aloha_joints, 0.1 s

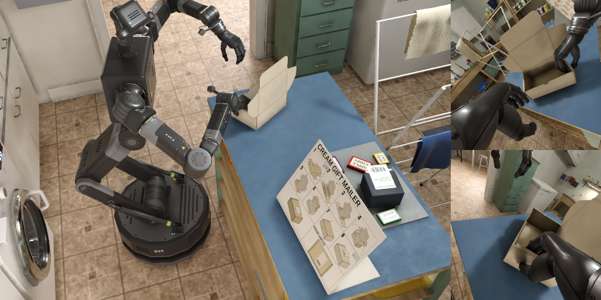R joints 62 34 -66 113 59 -61 26, 437 2 45, -5 17 -98, 67 74 10, 4, tips 16 39 123, 21 58 125, 4 58 124, -12 58 122, -28 59 109. L joints 94 76 -81 127 82 -58 26, 419 230 164, 6 -9 -99, -86 50 -9, 44, tips 15 -17 124, 21 -76 125, 4 -76 125, -13 -77 122, -28 -78 110. Torso joints 279. Base. Camera 402 -1499 1412, -2 68 -73, 100 -2 -4
[1.648, 1.321, -1.417, 2.223, 1.424, -1.010, 0.462, 0.45, 0.015, -0.017, 0.124, 0.021, -0.076, 0.125, 0.004, -0.076, 0.125, -0.013, -0.077, 0.122, -0.028, -0.078, 0.110, 1.081, 0.597, -1.154, 1.964, 1.022, -1.071, 0.462, 0.04, 0.016, 0.039, 0.123, 0.021, 0.058, 0.125, 0.004, 0.058, 0.124, -0.012, 0.058, 0.122, -0.028, 0.059, 0.109, 0.279, 0.000, 0.000, 0.000]

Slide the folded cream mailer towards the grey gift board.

[1.648, 1.321, -1.417, 2.223, 1.424, -1.010, 0.462, 0.45, 0.015, -0.018, 0.125, 0.021, -0.076, 0.125, 0.004, -0.076, 0.125, -0.013, -0.076, 0.122, -0.028, -0.078, 0.110, 1.080, 0.600, -1.153, 1.964, 1.024, -1.071, 0.460, 0.00, 0.018, 0.060, 0.113, 0.020, 0.044, 0.119, 0.004, 0.052, 0.122, -0.012, 0.052, 0.120, -0.028, 0.057, 0.109, 0.279, 0.000, 0.000, 0.000]
